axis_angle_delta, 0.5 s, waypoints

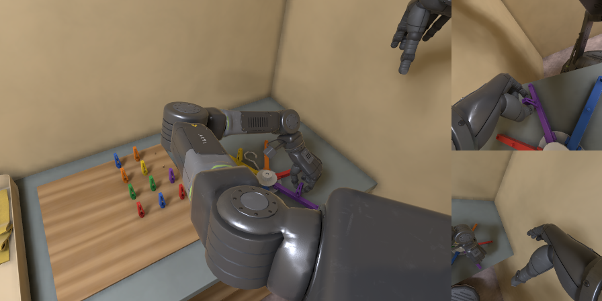R 435 45 505, -1 0 -100, 100 0 -1, 96, tips 15 -12 123, 21 106 124, 4 106 125, -13 107 122, -28 104 102. L 431 140 60, 1 -1 -100, 29 96 -1, 4, tips 14 -32 124, 16 -57 125, 7 -45 62, -10 -43 56, -22 -42 51. Base. Camera -176 200 741, 69 21 -69, 33 -94 4

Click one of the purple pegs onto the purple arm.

right position: 0.0 0.0 0.0
left position: -0.5 1.4 3.8; rotation: 0.43 0.15 -0.89 0.9; gripper: 1.4; thumb: 0.1 0.9 -0.1; index: -0.1 -1.1 -0.1; middle: 0.0 0.1 0.4; ring: 0.0 0.2 0.4; little: 0.1 0.2 0.2
base: 0.0 0.0 0.0
